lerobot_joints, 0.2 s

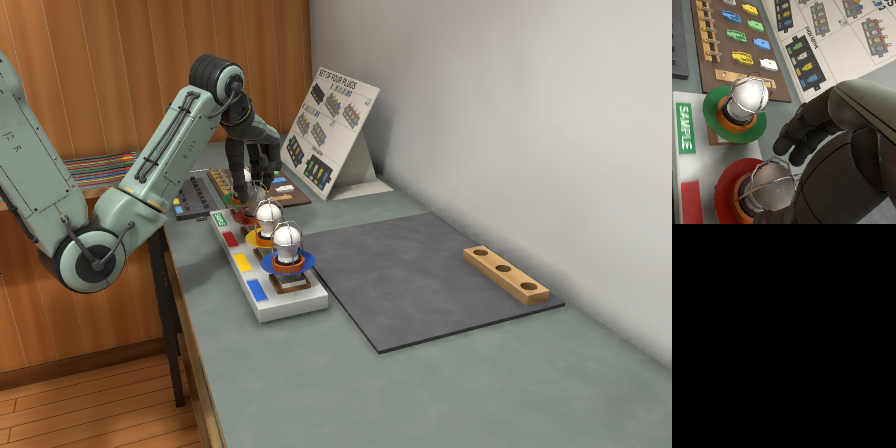R joints -34 10 126 16 -101 -19, 434 328 134, 1 0 -100, 48 88 1, 57, tips 20 18 149, 31 94 150, 8 95 150, -13 48 79. Torso joints 622. Base. Camera 419 -762 512, 15 91 -39, 98 -17 -3
{"j1.pos": -34.0, "j2.pos": 10.4, "j3.pos": 125.8, "j4.pos": 16.4, "j5.pos": -101.5, "j6.pos": -19.0, "grip.pos": 50, "thumb_x.pos": 19.5, "thumb_y.pos": 17.7, "thumb_z.pos": 148.8, "index_x.pos": 30.8, "index_y.pos": 93.7, "index_z.pos": 149.7, "middle_x.pos": 8.4, "middle_y.pos": 94.6, "middle_z.pos": 150.2, "ring_x.pos": -13.3, "ring_y.pos": 48.3, "ring_z.pos": 78.5, "t1.pos": 622.1, "forward.pos": 0.0, "left.pos": 0.0, "turn_left.pos": 0.0}

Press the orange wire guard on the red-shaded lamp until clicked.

{"j1.pos": -34.5, "j2.pos": 13.1, "j3.pos": 125.9, "j4.pos": 16.3, "j5.pos": -104.2, "j6.pos": -17.8, "grip.pos": 50, "thumb_x.pos": 19.5, "thumb_y.pos": 17.5, "thumb_z.pos": 148.8, "index_x.pos": 30.8, "index_y.pos": 93.6, "index_z.pos": 149.8, "middle_x.pos": 8.4, "middle_y.pos": 95.0, "middle_z.pos": 150.1, "ring_x.pos": -13.3, "ring_y.pos": 48.3, "ring_z.pos": 79.1, "t1.pos": 622.1, "forward.pos": 0.0, "left.pos": -0.1, "turn_left.pos": 0.0}
